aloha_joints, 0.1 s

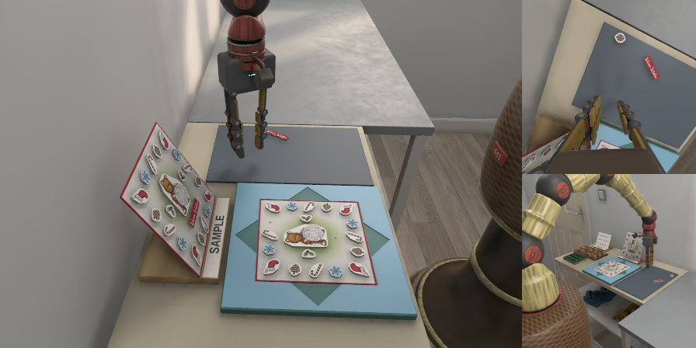R joints -6 41 27 66 1 46 65, 729 72 64, 0 1 -100, -87 -49 0, 34. Torso joints 250. Camera 655 709 495, 6 -78 -63, -100 -8 0
[-0.096, 0.722, 0.470, 1.145, 0.018, 0.801, 1.142, 0.26, 0.250]

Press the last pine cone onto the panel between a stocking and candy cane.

[-0.031, 0.755, 0.454, 1.110, 0.004, 0.818, 1.189, 0.26, 0.250]
